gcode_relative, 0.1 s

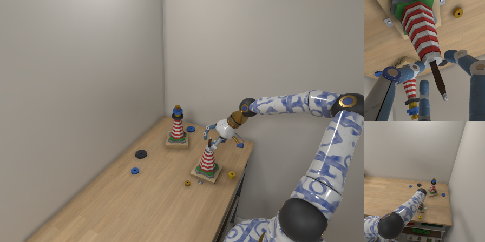R 497 -235 165, 49 20 -85, 47 76 45, 41, tips 0 -8 147, 38 21 148, -29 17 147. Base. Camera 59 491 843, 53 -64 -56, -76 -65 2

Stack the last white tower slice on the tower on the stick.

G91 G1 X-0.5 Y0.1 Z-0.1 A0.0 B0.0 C0.0 S43.2
M100 (index) 3.3 2.3 -0.1
